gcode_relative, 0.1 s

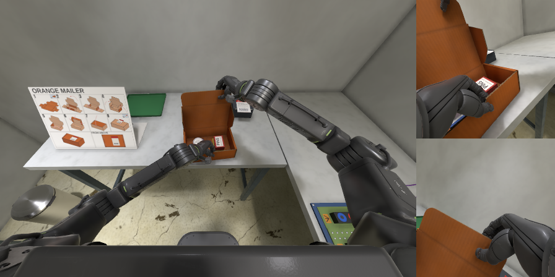R 616 -45 1126, 39 45 -80, 85 17 50, 18, tips 13 24 104, 18 55 105, 4 54 105, -10 53 103, -23 56 92. L 467 -22 907, 3 -43 -90, -96 23 -14, 0, tips 14 -35 105, 18 -46 106, 5 -42 105, -10 -36 102, -23 -40 92. Base. Head 0 52. Camera 129 0 1449, 62 0 -78, 0 -100 0

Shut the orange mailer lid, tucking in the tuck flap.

T1 G91 G1 X0.0 Y0.0 Z0.0 A0.0 B0.0 C0.0 S12.6
T1 M100 (thumb) 0.1 1.8 0.0
T1 M100 (index) 0.0 -1.5 0.0
T1 M100 (middle) 0.0 -1.5 0.0
T1 M100 (ring) 0.0 -2.0 0.0
T1 M100 (little) 0.0 -1.7 0.0
